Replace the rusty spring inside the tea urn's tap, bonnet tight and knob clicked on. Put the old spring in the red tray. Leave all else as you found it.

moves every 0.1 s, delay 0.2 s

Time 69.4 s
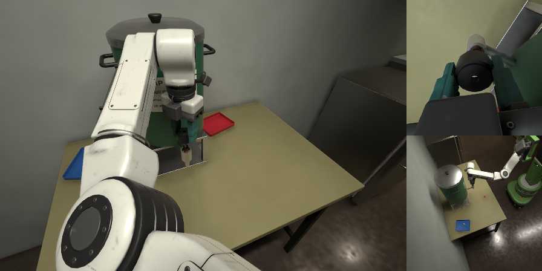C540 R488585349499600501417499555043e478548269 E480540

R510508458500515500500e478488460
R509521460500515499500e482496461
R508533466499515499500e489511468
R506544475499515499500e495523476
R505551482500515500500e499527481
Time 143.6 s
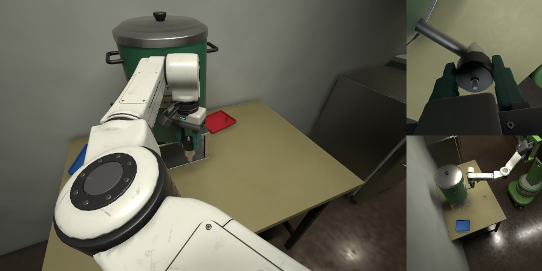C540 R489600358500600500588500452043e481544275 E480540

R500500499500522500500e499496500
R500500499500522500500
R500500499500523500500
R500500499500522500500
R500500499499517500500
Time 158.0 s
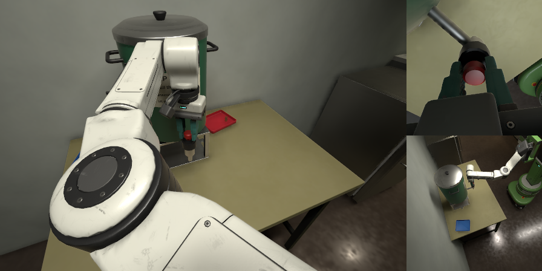C540 R489592358500600500597500476037e481541276 E480540

hold
hold
R500497500
R500486500
R500475499
R500469496
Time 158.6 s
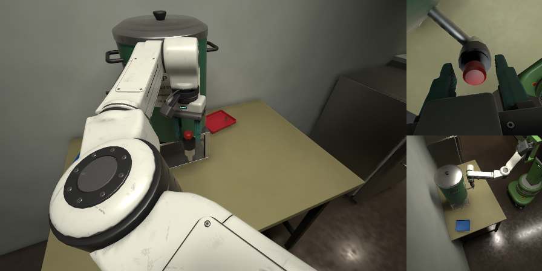C540 R489591358500600500597500476050e481540276 E480540

R499468492
R496470483
R494475475
R493481472
R494486473
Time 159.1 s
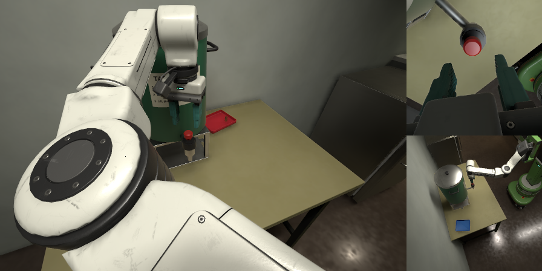C540 R488575352500600500597500476050e477534271 E480540

R494490478
R496493484
R500499500500500500500
hold
hold
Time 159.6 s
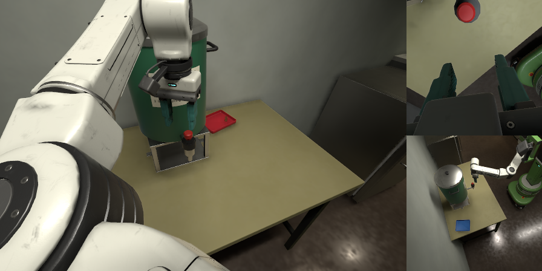C540 R486571344500600500597500476050e474533265 E480540

hold
hold
R505503502
R511507504e502498504
R517511506e502496506
R518511506e503498506
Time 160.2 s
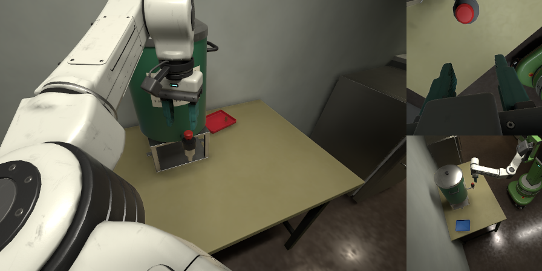C540 R489572345500600500597500476050e474533266 E480540

R516510505e504504506
R511507504
R506504502
hold
hold
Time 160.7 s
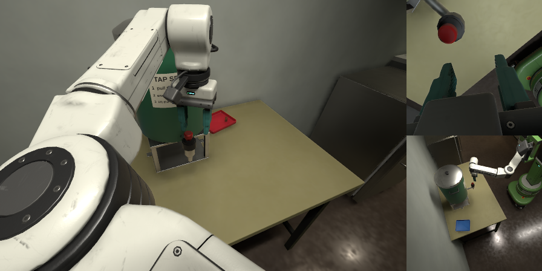C540 R496577348500600500597500476050e476535269 E480540

hold
hold
hold
hold
hold
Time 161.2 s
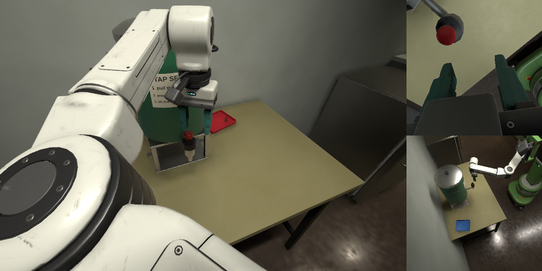C540 R496577348500600500597500476050e476535269 E480540

hold
hold
hold
hold
hold
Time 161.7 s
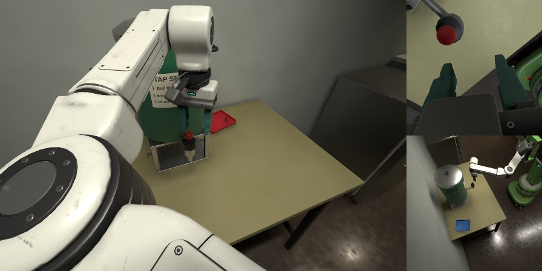C540 R496577348500600500597500476050e476535269 E480540

done
